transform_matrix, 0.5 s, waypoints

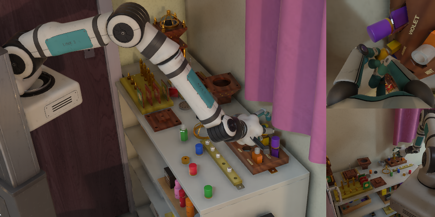R 572 -508 86, 86 -1 -51, -15 95 -26, 19, tips 0 -14 145, -21 7 87, -9 -14 111, -11 19 150, -39 -13 146. Base. Camera -594 -1286 1115, 57 61 -55, 69 -72 -8
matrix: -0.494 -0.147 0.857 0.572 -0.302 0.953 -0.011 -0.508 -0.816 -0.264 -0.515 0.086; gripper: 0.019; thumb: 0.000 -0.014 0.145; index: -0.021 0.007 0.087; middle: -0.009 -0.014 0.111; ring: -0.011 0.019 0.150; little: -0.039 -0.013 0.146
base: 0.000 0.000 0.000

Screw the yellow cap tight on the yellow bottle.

matrix: -0.597 0.270 0.755 0.571 -0.048 0.928 -0.369 -0.504 -0.801 -0.257 -0.541 0.086; gripper: 0.004; thumb: 0.000 -0.002 0.137; index: -0.020 0.007 0.093; middle: -0.012 -0.016 0.105; ring: -0.001 0.001 0.139
